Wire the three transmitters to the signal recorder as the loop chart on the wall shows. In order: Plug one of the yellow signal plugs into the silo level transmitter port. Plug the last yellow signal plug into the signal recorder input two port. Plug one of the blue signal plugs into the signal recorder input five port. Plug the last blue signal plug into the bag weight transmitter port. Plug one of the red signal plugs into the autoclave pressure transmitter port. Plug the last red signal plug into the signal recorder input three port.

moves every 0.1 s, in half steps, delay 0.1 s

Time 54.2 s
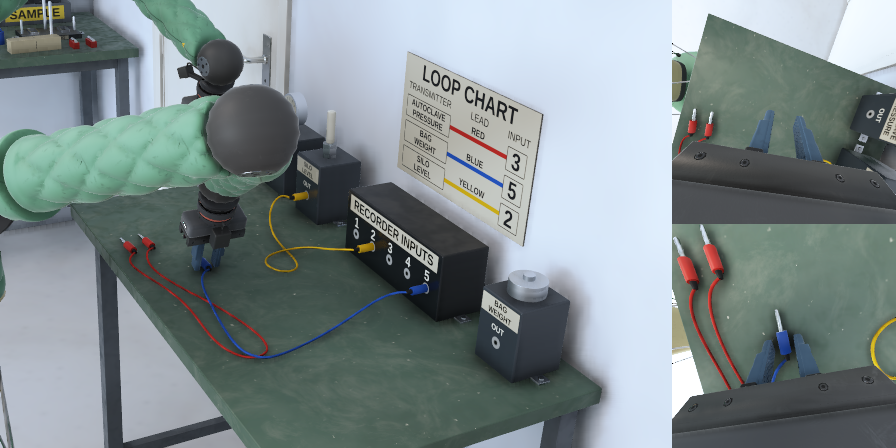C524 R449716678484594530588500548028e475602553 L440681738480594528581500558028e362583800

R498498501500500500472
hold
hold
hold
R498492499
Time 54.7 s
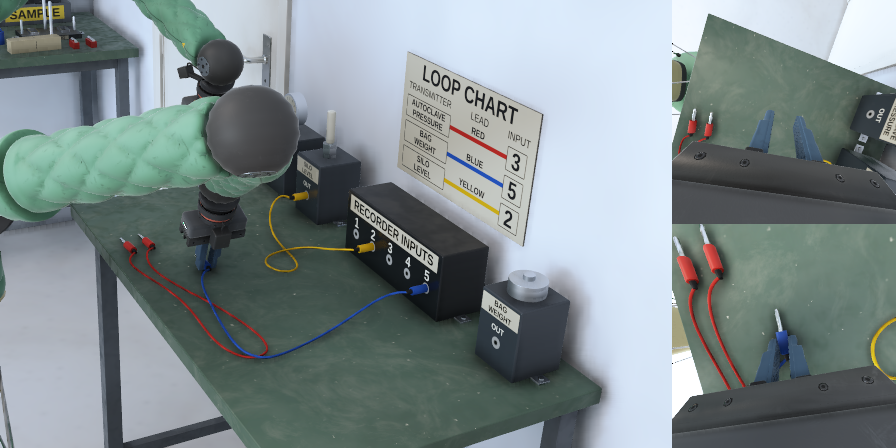C524 R449716678483594530588500548014e475602553 L440681738480594528581500558028e362583800

R503472495500502500500
R509450489500506500500
R525438474500516500500e470522434
R544436458500528500500e458544410
R560456444500532500500e457568404
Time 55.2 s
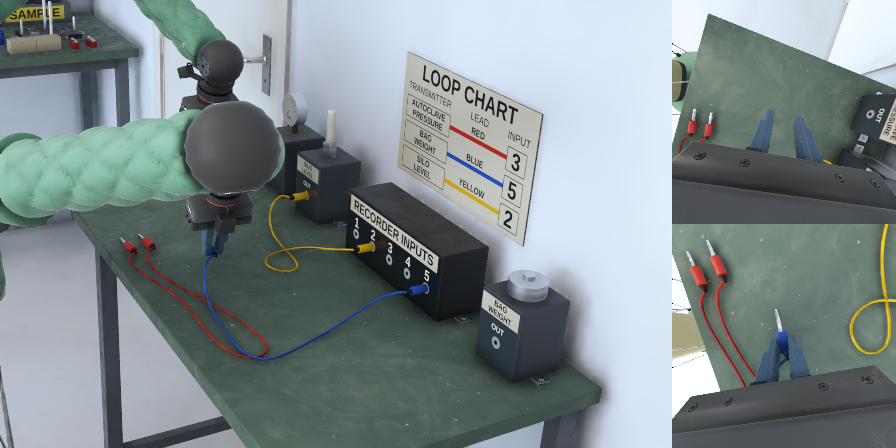C524 R454705674486594532592500540014e469604543 L440681738480594528581500558028e362583800

R571480437499532498500
R562492442498528499500
R551496453498522499500
R546498457498520501500
R538498461500518500500e482646462
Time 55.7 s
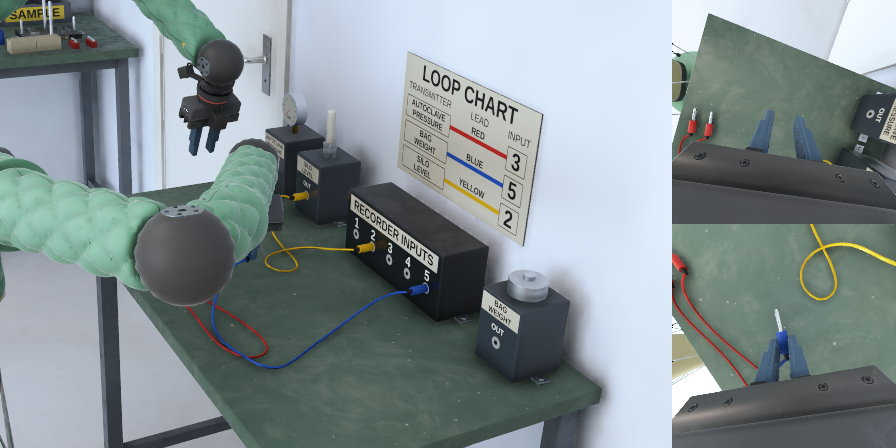C524 R472701658495594534599501513014e457636515 L440681738480594528581500558028e361584800

R530498468499514498500e486654475
R526500469499512498500
R525500472498512499500
R525496474498512501500e486548494
R525496474500512500500e484542494
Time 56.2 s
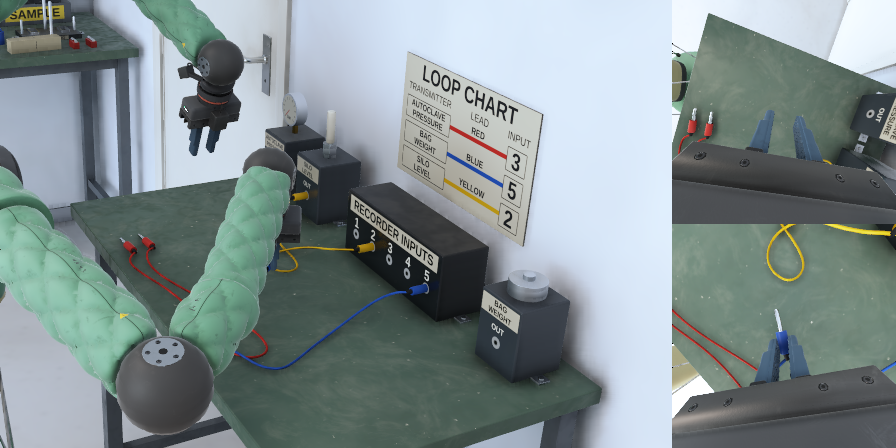C524 R481701650499594535600500501014e452672511 L440681738480594528581500558028e361583800

R544498458499520498500
R565498437498528499500
R576496427500532500500
R578496424500534500500
R576496427498534499500
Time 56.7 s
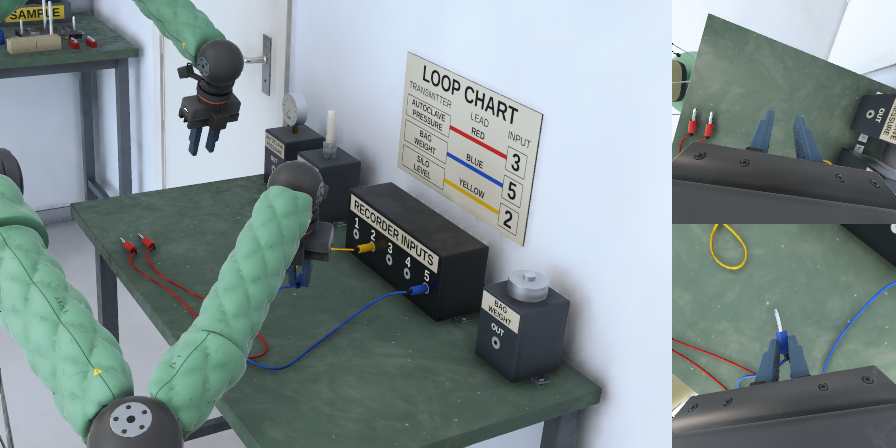C524 R496701636507594534598501479014e444691510 L440681738480594528581500558028e361584800

R577496429498534499500e481518493
R578496426499534498500e481498487
R578494426499534498500e488494489
R578494426498534499500e494498493
R578496426499534498500e498498499
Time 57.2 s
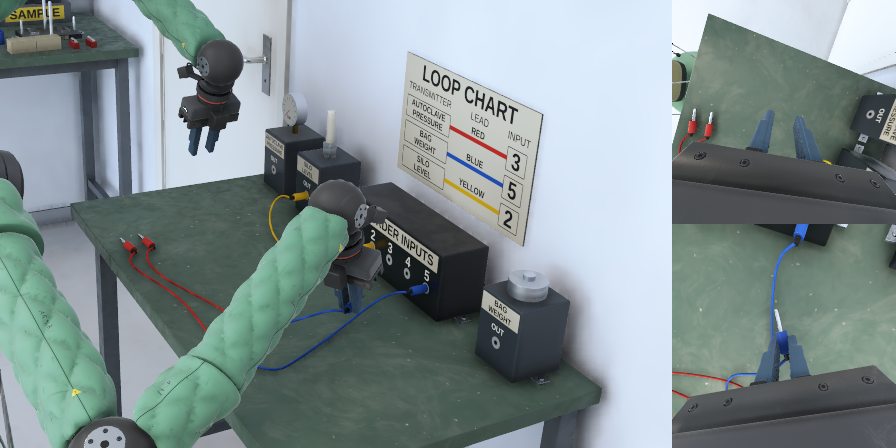C524 R518700616517594530586501449014e437697508 L440681738480594528581500558028e361584800

R578496424499534498500
R578496424499536498500
R582496432498534499500
R587498441498534499500
R590504465499534498500
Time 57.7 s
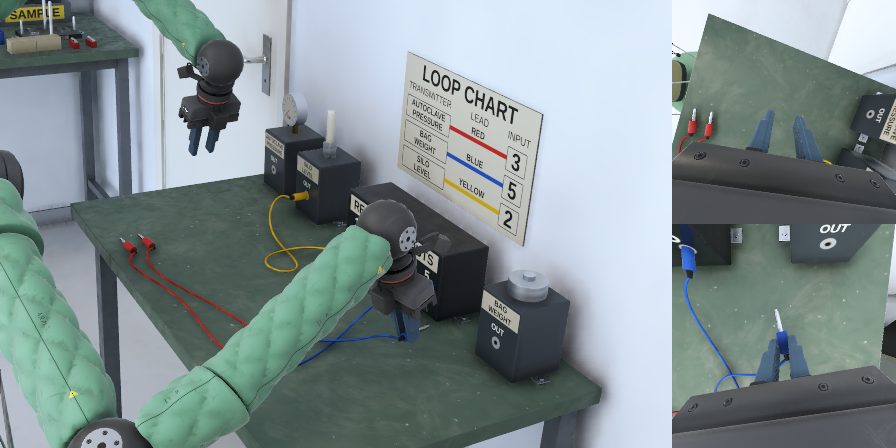C524 R541701596525594522565500424014e437697508 L440681738480594528581500558028e361583800

R591512491499532498500
R573512507499522498500
R548508515e537448512
R525504513
R511498507
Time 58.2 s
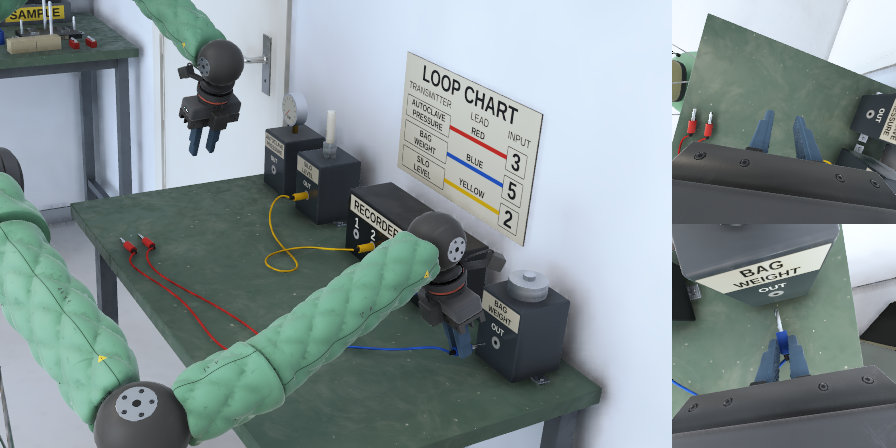C524 R560705595529594517549500413014e446684510 L441681738480594528581500558028e361583800

R501496504
R499496502500502500500
hold
hold
hold
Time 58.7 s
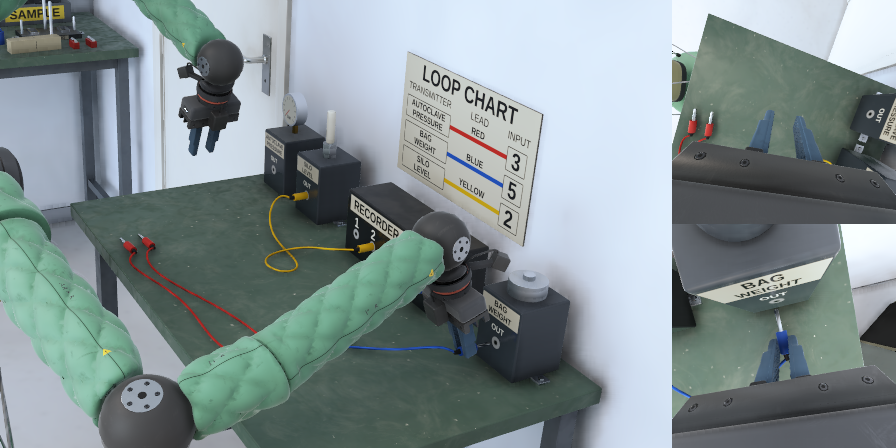C524 R561705595530594516549500413014e448682510 L440681738480594528581500558028e361583800

hold
hold
R494496502
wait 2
R502494499501500498500
R508496500
R514496506
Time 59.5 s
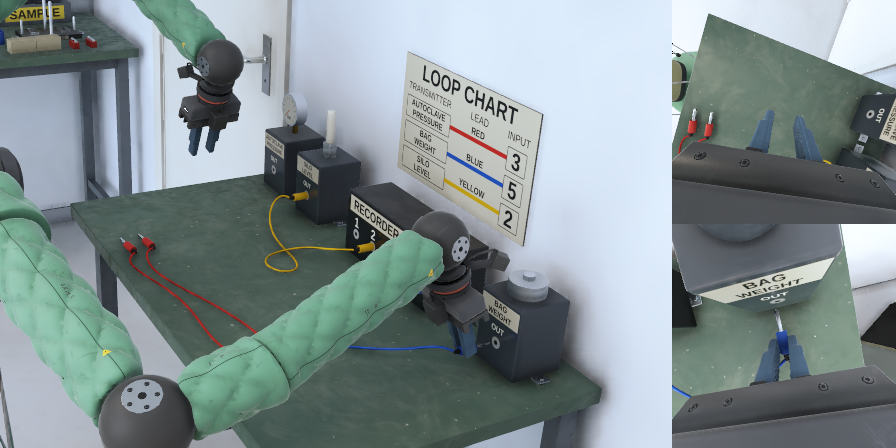C524 R561705595530594517549500413014e448682510 L440681738480594528581500558028e361583800

R520494511
R523494514
R524496518501498498500
R522496516e525400507
R519494513e525370507
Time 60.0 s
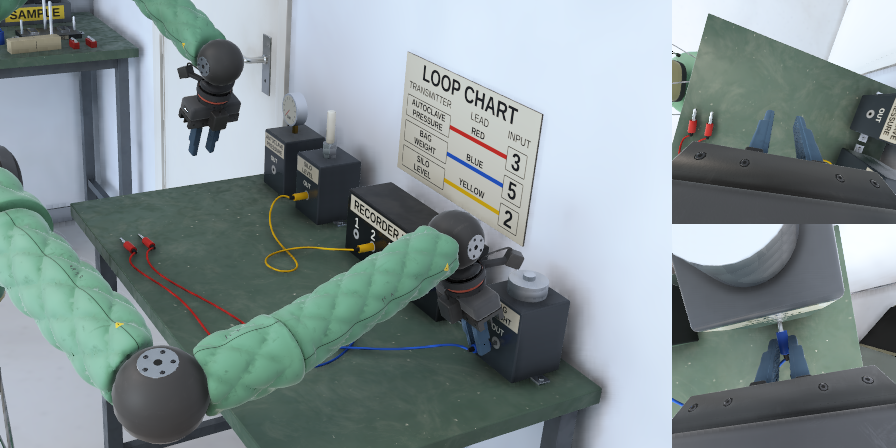C524 R568705598530594517549500413014e452670511 L440681738480594528581500558028e361583800

R516494510e518380511
R508494506e509420510
R504494505503500497500e508460506
Re506472507
hold
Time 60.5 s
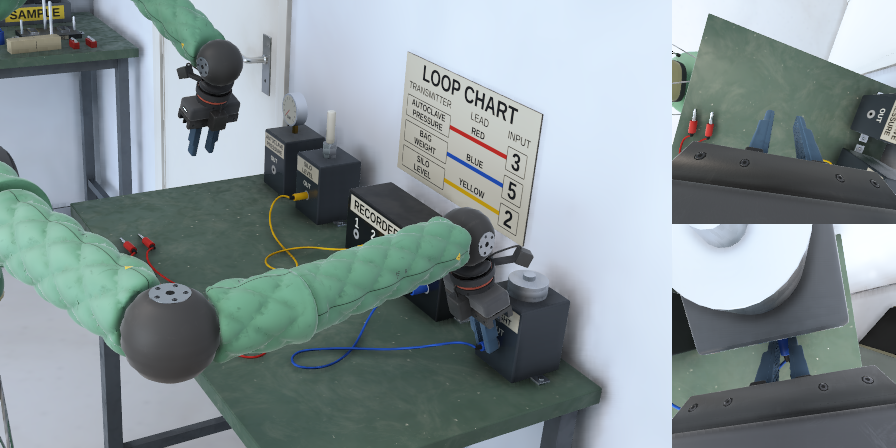C524 R570705600529594516549500413014e455651512 L440681738480594528581500558028e362584800

hold
R498496501
R491496498
Re495538497
hold
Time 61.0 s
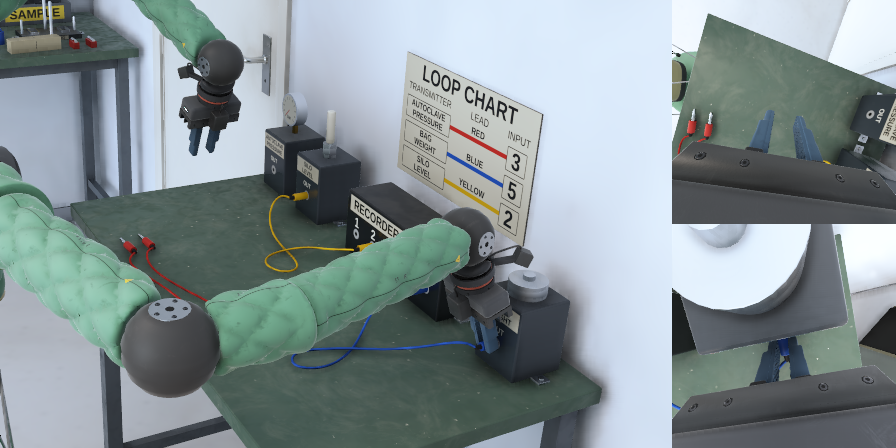C524 R570705600530594516548500412014e454661512 L441681739480594528581500558028e361584800

R492494502
hold
R492494500501498498514
hold
hold
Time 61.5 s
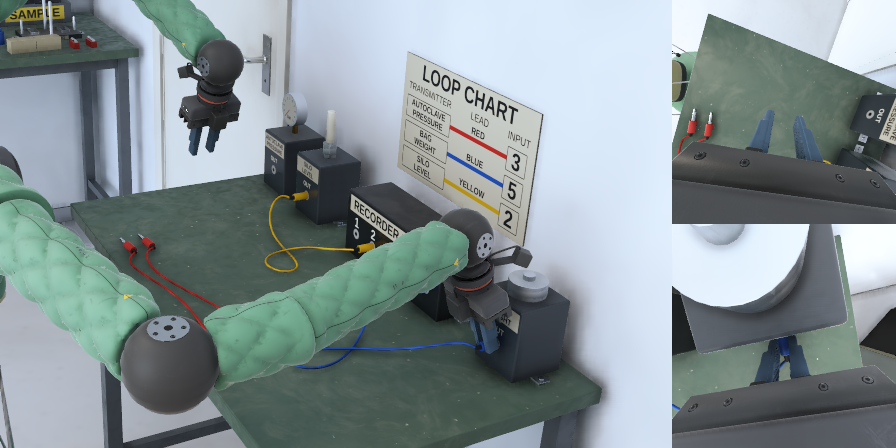C524 R570705600530594517549500413014e454662512 L440681738480594528581500558028e361584800

hold
R491494498 L497498497
R491482498 L485506477
R489468497 L471516452
R479450492 L463522432e538502472
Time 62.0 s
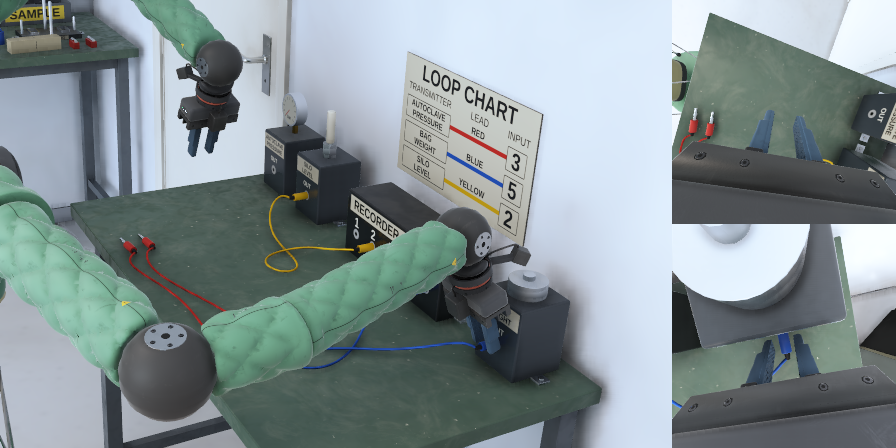C524 R570704600531594518549500413028e454664512 L439682736480594528581500558028e362584800

R465440488 L457524421e543500464
R447444485 L454524418499498498500e545502461
R430450481 L454528418e547506461
R420454478 L454530418e552512457
R417460475 L455536420e555516454
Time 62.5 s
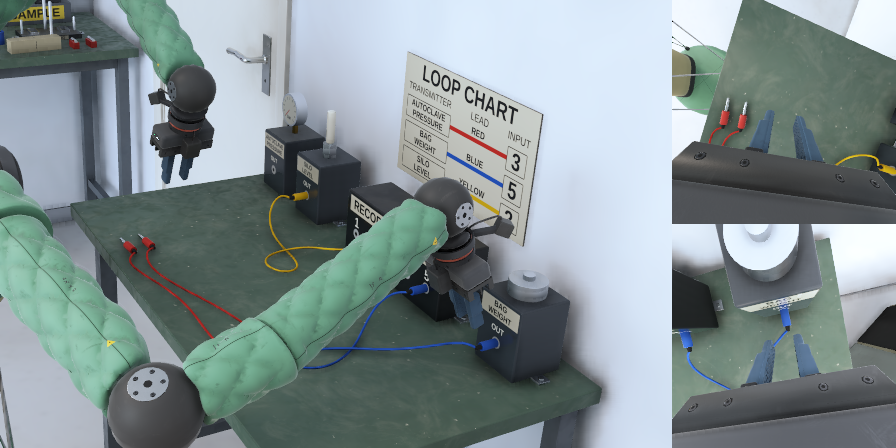C524 R559690596531593518549500413028e449680511 L429689715481594528581499559028e370582791

R422466477 L463544432e556522456
R430470481 L469550447498498501500e553528461
R446476487 L479544466
R466484491 L490532486
R482488497 L494520495500500500500
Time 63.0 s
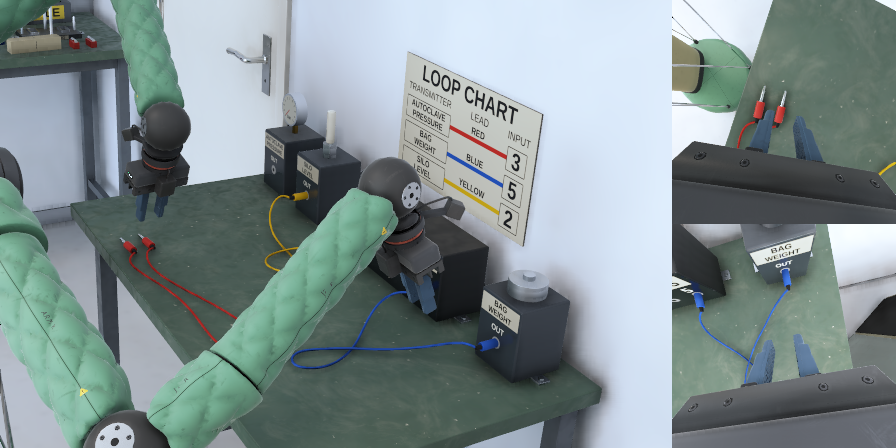C524 R541682590531593518549500413028e442696511 L420701698480594528580500560028e382586781

L496510499
hold
L498498501
hold
hold
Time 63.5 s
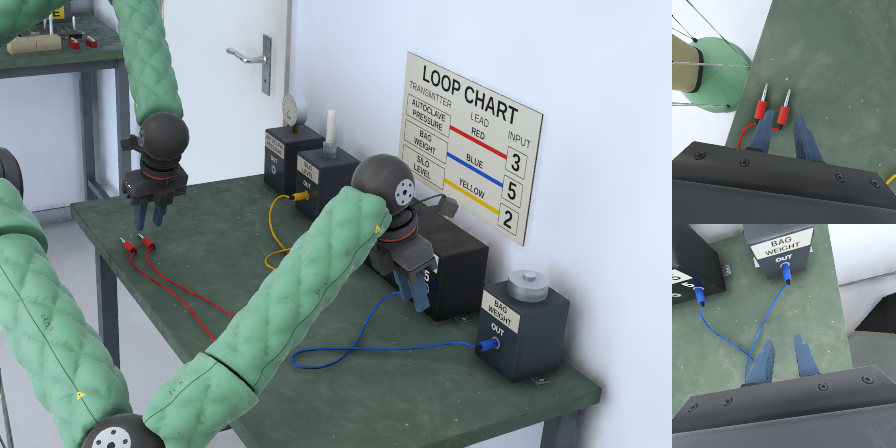C524 R539681589531594518549500413028e441697511 L419705698480594528580500560028e384588780

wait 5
L498516501500502500500
L499536502500504500500
R499498502 L499540502
L498536501
L498524499
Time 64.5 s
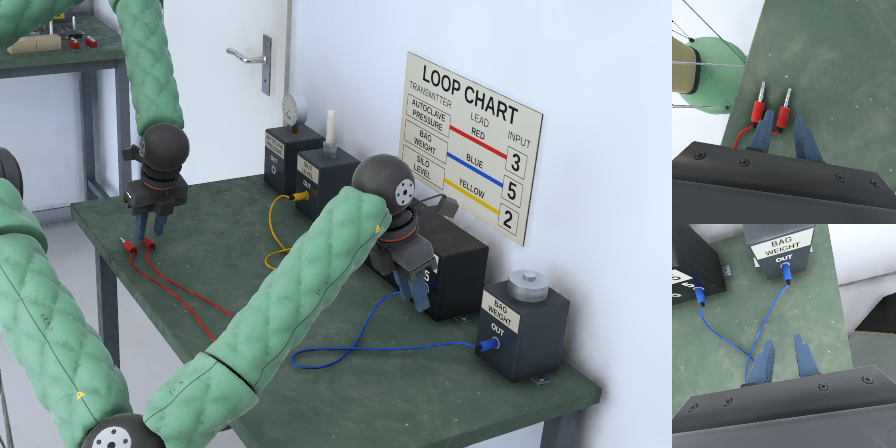C524 R539681589531594518549500413028e441697511 L420711698480594528581500558028e387592780

L498512499
hold
hold
hold
L498498501500500500472
hold
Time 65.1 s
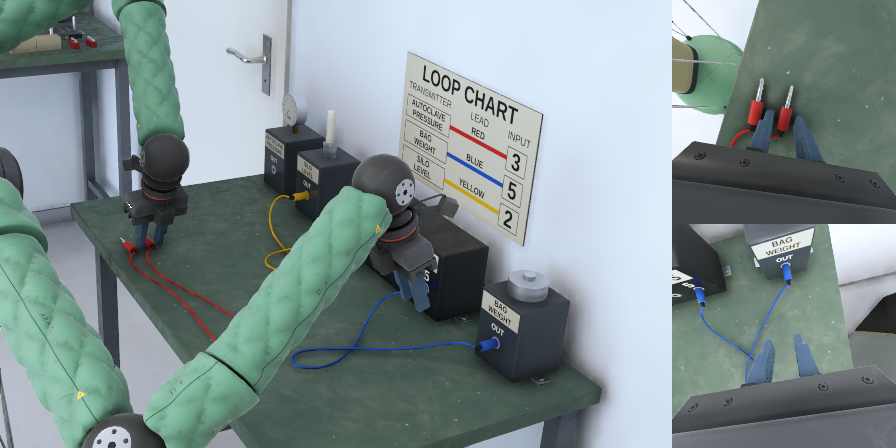C524 R539681589531594518549500413028e441697511 L420715698480594528581500558028e389594780

hold
hold
hold
hold
L499486504500502500500
L501464510500506500500
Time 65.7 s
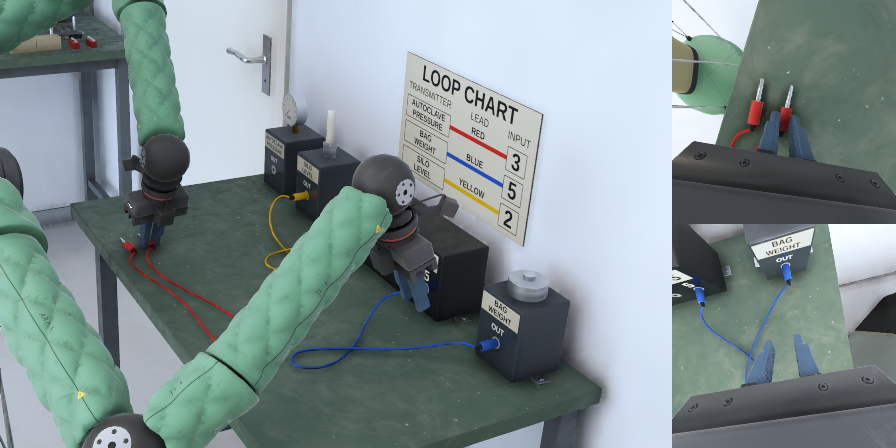C524 R539681589531594518549500413028e441697511 L420715698480594528581500558013e388594780

L503450518500514500500e478476511
L507446525500524500500e474476512
L515450535500532500500e473484521
L520464544500536500500e475494526
L524474553500536500500e474500531
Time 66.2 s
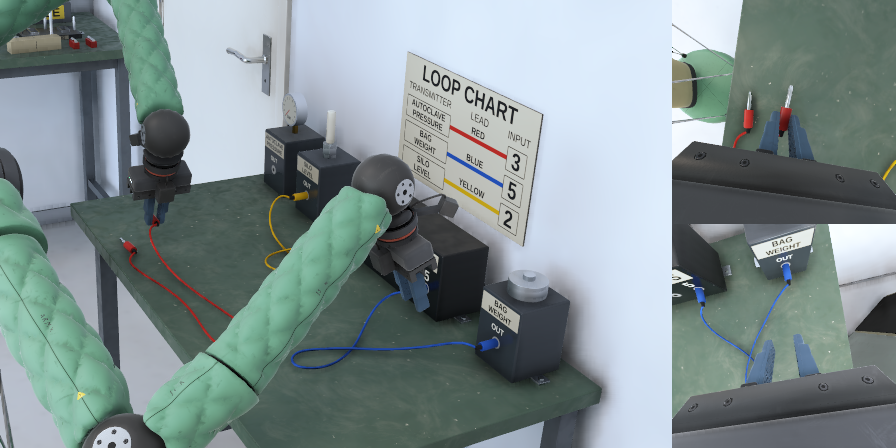C524 R539681589531593518549500413028e441697511 L422704703485594531590500543013e381588784

L523486556500536500500e478508530
L524494558500536500500e478510532
R496496499 L524496558502536499500
L525496555502534499500
L525496555499534498500
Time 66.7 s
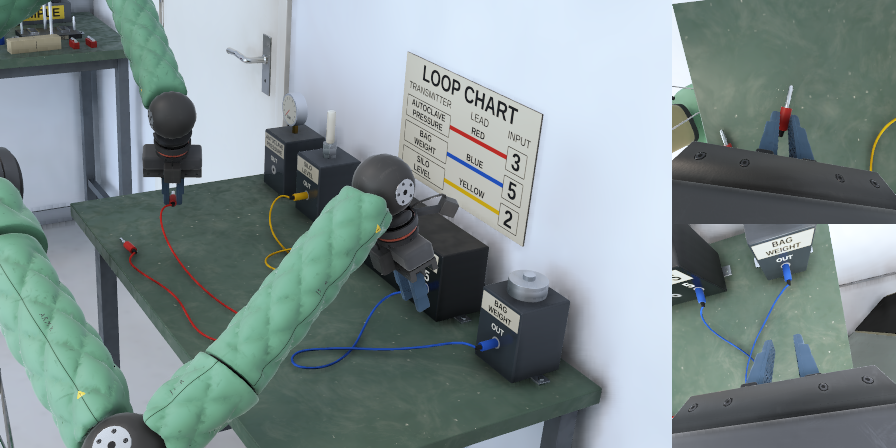C524 R539681589531594518549500413028e441697511 L430701720497594534600501506013e370588796

L524496558499536498500
L524496560500536500500
L526496557500536500500e474514531
L525498555500536500500
L525496555500536500500
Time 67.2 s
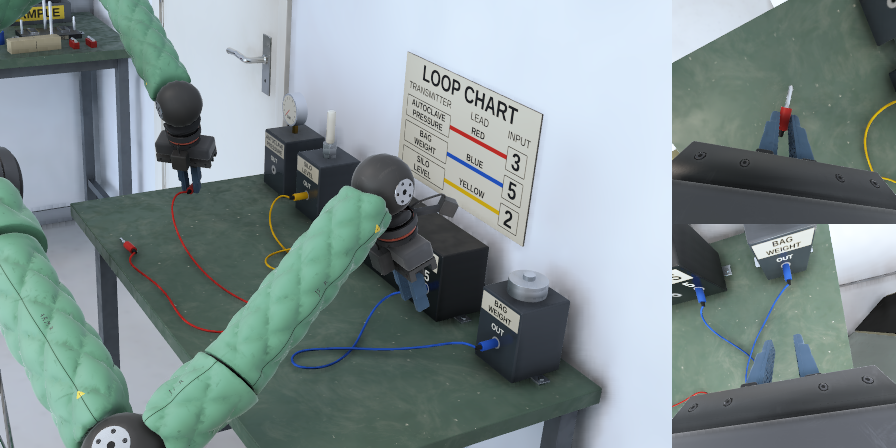C524 R539681590531594518549500413028e441697511 L437700735508594533597500476013e362591805

L523496556500534500500
L525496555501534498500
L525498555501536498500e471520528
L526498553500536500500e474520525
L530498552500536500500e478524525
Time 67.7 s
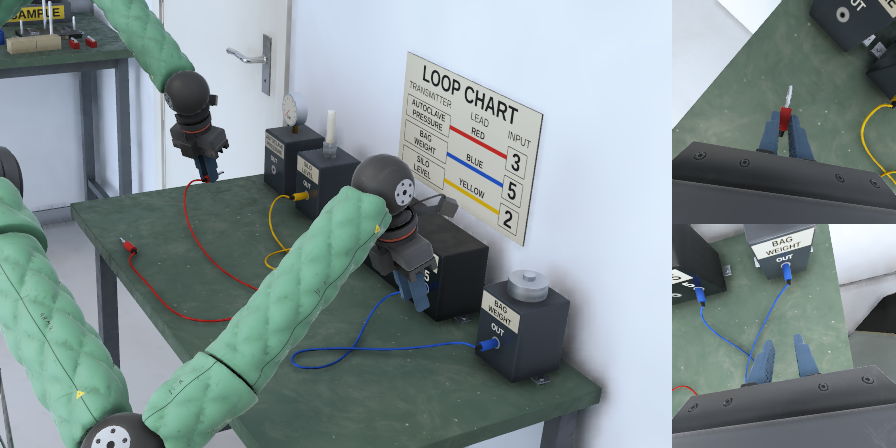C524 R539681590531594518549500413028e441697511 L445700750519594529583500444013e352595814

L533502548500534500500e486526523
L537506545500534500500e493530519
L541508540499536498500e498532515
L544510537499536498500
L543510531500528500500
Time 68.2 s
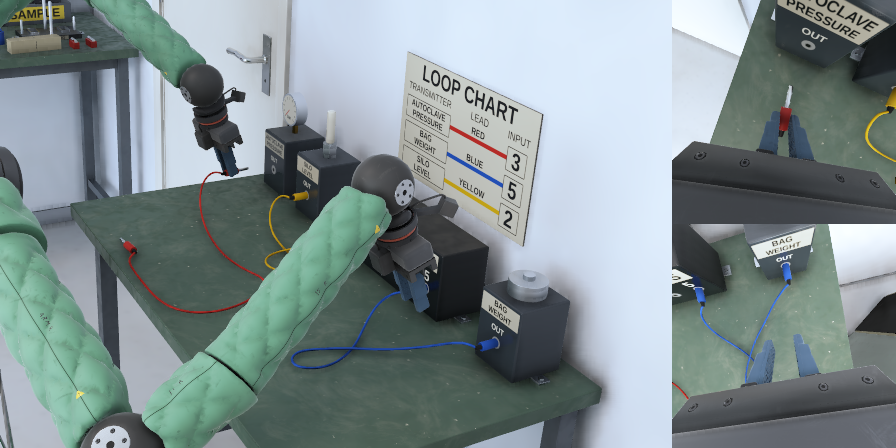C524 R539681589531594518549500413028e441697511 L457702764528594519557500418013e345603822

L534510521500514500500
L523506514
L512502507
L503498503
hold
